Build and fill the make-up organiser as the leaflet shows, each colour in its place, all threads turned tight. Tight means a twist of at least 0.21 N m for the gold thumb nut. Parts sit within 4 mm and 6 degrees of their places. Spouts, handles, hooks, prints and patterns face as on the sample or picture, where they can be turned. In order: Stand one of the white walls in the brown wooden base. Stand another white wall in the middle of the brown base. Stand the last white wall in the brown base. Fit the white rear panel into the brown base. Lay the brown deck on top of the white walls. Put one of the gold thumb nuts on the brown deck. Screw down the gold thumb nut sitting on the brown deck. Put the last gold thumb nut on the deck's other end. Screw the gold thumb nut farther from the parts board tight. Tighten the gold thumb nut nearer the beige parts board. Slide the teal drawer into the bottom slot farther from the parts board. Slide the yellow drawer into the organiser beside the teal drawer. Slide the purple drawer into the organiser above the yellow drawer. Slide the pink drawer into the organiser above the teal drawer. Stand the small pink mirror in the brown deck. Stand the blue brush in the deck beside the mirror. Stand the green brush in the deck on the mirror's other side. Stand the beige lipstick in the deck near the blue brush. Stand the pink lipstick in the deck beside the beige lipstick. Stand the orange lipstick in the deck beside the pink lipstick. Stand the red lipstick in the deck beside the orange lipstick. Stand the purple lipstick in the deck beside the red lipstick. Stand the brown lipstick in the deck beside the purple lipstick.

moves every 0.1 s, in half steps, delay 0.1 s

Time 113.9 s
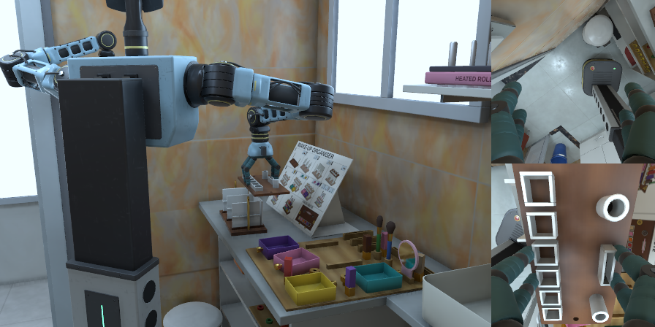C513 R510593618501600499597499524083t519452631i519551632m481551631r481451631e548523553 L376528647500600500594500465112t519566631i519434631m481434631r481566631e316498606

R418514587e431516600
R443524560
R468526535503500501500
R489520512
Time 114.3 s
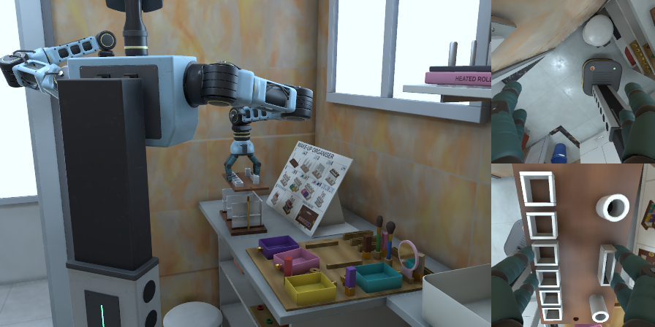C513 R496595634501600498597500523083t519452631i519551632m481551631r481451631e537526572 L376529647500600500594500465112t519566631i519434631m481434631r481566631e316498606

hold
hold
hold
R502498499502500499500
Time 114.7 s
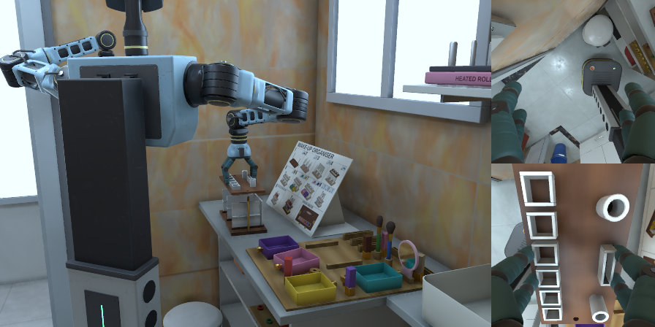C513 R494598636501600499597500523083t519452631i519551632m481551631r481451631e535527574 L376528647500600500594500465112t519566631i519434631m481434631r481566631e316498606

hold
hold
R501498497
hold
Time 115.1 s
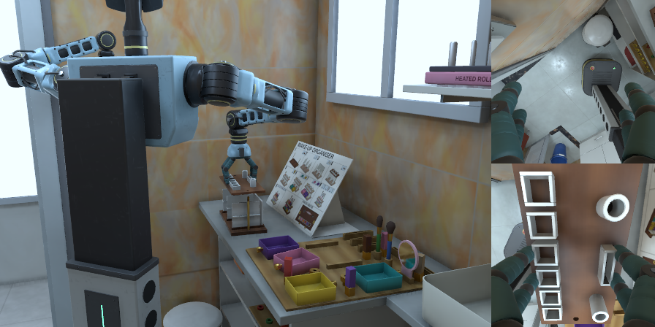C513 R494598636501600500597499523083t519452631i519551632m481551631r481451631e535527574 L376528647500600500594500465112t519566631i519434631m481434631r481566631e316498606

hold
R502498496
hold
R502498496
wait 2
R501500497
R501506497
R501510497498500501500
R501512497
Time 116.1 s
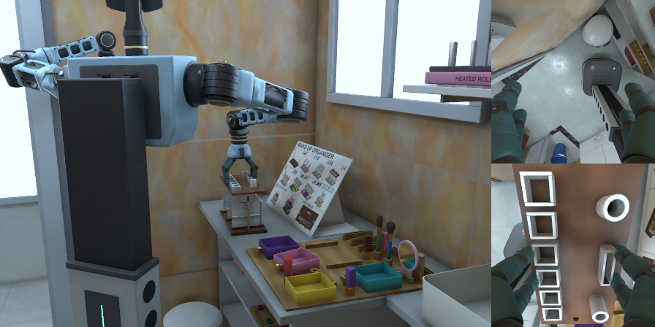C513 R494598636501600500597499523083t519452631i519551632m481551631r481451631e535527573 L376528647500600500594500465112t519566631i519434631m481434631r481566631e316498606

R501510497
R501510497
R501510497
R501510497
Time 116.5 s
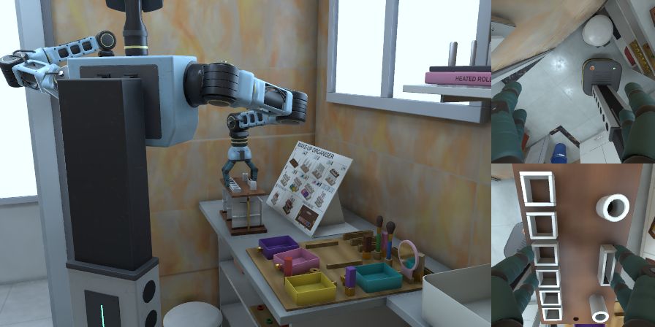C513 R494601636500600499597500523083t519452631i519551632m481551631r481451631e535528574 L376528647500600500594500465112t519566631i519434631m481434631r481566631e316498606

R501510497
R501510497
R501512497
R501512497
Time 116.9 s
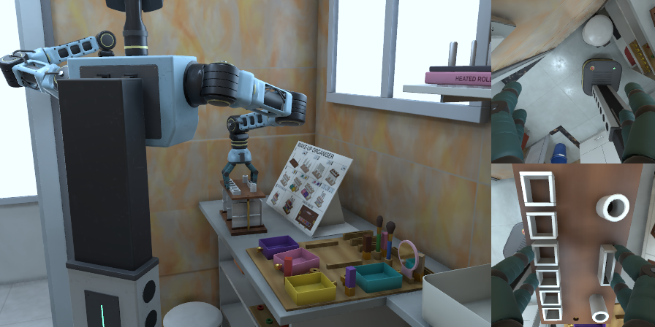C513 R494603636501600499597500523083t519452631i519551632m481551631r481451631e534529574 L376528647500600500594500465112t519566631i519434631m481434631r481566631e316498606

R500512496
R500510496
R501510497
R501510497
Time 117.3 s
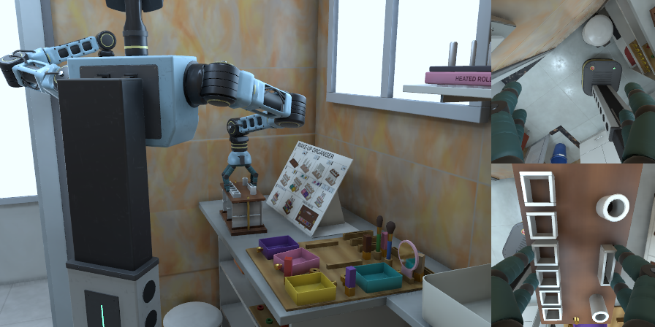C513 R494605636501600499597500523083t519452631i519551632m481551631r481451631e534530574 L376528647500600500594500465112t519566631i519434631m481434631r481566631e316498606

R501498497
hold
hold
hold
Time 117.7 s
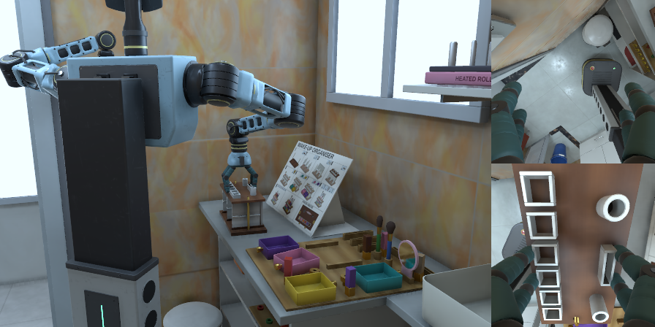C513 R494606636501600499597500523083t519452631i519551632m481551631r481451631e534530574 L376528647500600500594500465112t519566631i519434631m481434631r481566631e316498606

hold
hold
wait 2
R502496499503500501500
R502498499
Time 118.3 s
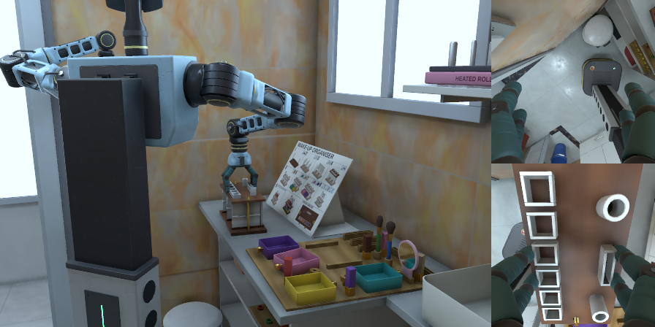C513 R494606636501600499597500523083t519452631i519551632m481551631r481451631e534530574 L376528647500600500594500465112t519566631i519434631m481434631r481566631e316498606

R502502499
R501506497
R501508497
R501508497
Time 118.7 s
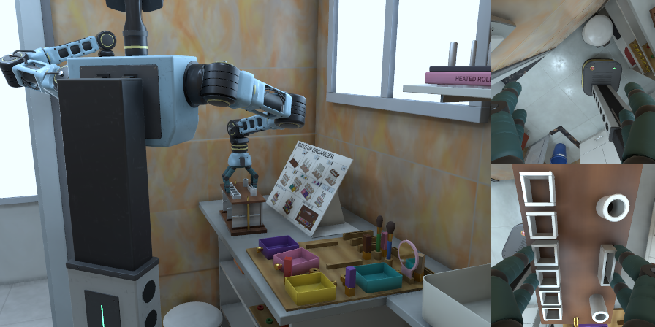C513 R494606636500600500597500523083t519452631i519551632m481551631r481451631e534530574 L376528647500600500594500465112t519566631i519434631m481434631r481566631e316498606

R501508497
hold
hold
R501498497
hold
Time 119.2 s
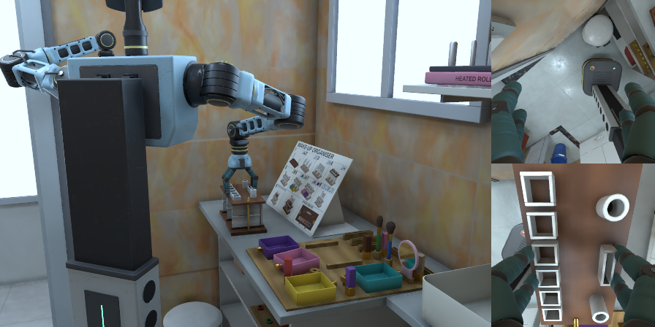C513 R494608636500600500597500523083t519452631i519551632m481551631r481451631e533531574 L376528647500600500594500465112t519566631i519434631m481434631r481566631e316498606

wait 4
Rt500518500i500472499m500471499r500527498
Rt500503500i500495500m500495500r500505500
Rt500498500i500502500m500502500r500498500
Rt500496500i500504500m500504500r500496500
Rt500491500i500507500m500507500r500492500
